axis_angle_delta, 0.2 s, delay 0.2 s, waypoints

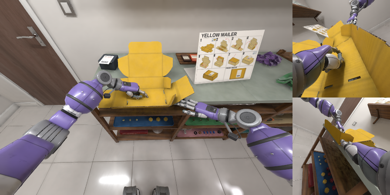R 429 -238 840, 24 32 -92, 55 73 40, 28, tips 55 104 74, 27 141 99, 4 153 103, -17 145 97. L 541 57 855, 5 -23 -97, -21 95 -24, 0, tips 32 -78 95, 29 -110 121, 5 -40 64, -10 -38 59. Base. Head 0 50. Camera 160 -1 1316, 64 0 -77, 0 -100 0

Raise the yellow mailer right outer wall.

right position: 0.9 2.0 3.8; rotation: -0.46 0.30 0.84 12.5; gripper: 2.9; thumb: 0.0 0.0 0.0; index: 0.0 0.3 -0.3; middle: 0.0 0.2 -0.3; ring: 0.0 0.0 0.0
left position: -0.2 0.3 -0.8; rotation: 0.96 0.17 -0.20 1.6; thumb: 0.1 0.0 0.0; index: 0.0 1.7 0.5; middle: 0.0 0.0 0.0; ring: 0.0 0.0 0.0
base: 0.0 0.0 0.0
head: -0.3 -0.1
